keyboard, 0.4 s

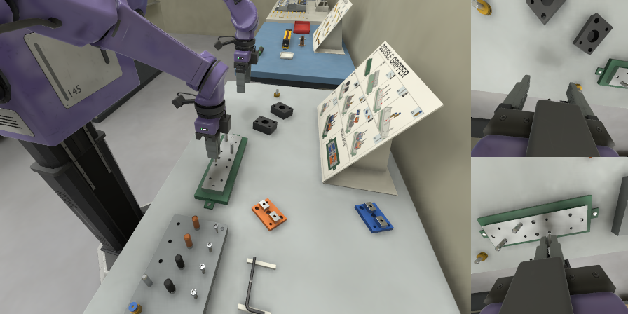R -60 392 443, -1 100 -1, -23 -1 -97, 8. L 29 349 772, 0 100 0, -27 0 -96, 76. Base. Camera 471, 0 68 73, 100 0 0

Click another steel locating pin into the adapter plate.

R> f2 x8
